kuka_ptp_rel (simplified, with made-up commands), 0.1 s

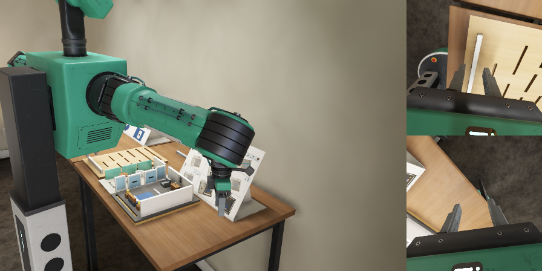R joints 67 92 -100 133 -114 66 84, 321 -421 154, 0 0 -100, -61 -79 0, 52. L joints 64 92 -112 127 58 -53 -52, 284 457 76, -1 0 -100, 99 -12 -1, 34. Torso joints 766. Base. Camera -410 -1091 757, 65 68 -33, 73 -68 3

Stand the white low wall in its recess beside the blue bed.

R: PTP_REL {A1 0.02, A2 -0.07, A3 0.02, A4 -0.04, A5 0.04, A6 0.06, A7 0.02}
L: PTP_REL {A1 -0.67, A2 -0.90, A3 -0.45, A4 -0.93, A5 -0.73, A6 0.98, A7 0.63}
